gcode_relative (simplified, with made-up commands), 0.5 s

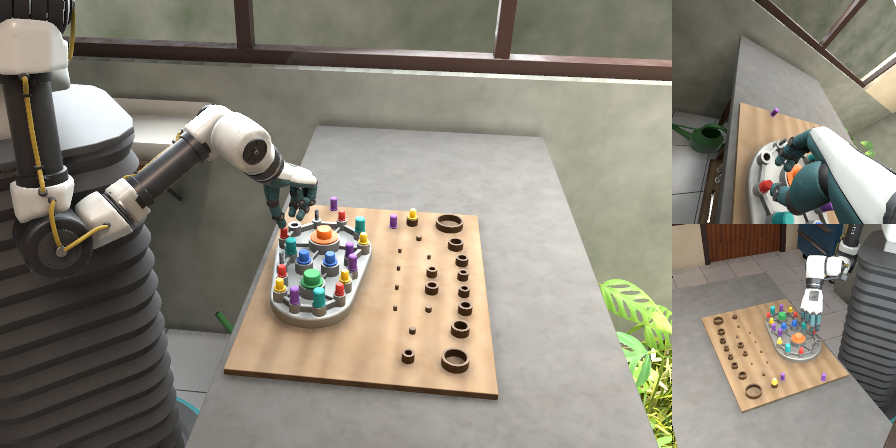R 369 -215 94, 5 2 -100, 94 32 6, 22, tips 14 29 125, 24 66 125, 6 66 126, -10 42 60, -22 40 54. Base. Camera -125 -1140 687, 47 73 -50, 84 -54 0

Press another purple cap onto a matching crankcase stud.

G91 G1 X119.3 Y-11.5 Z-2.0 A-0.2 B0.1 C9.4 S23.3
M100 (ring) 0.1 0.1 1.0
M100 (little) -0.9 0.9 0.0
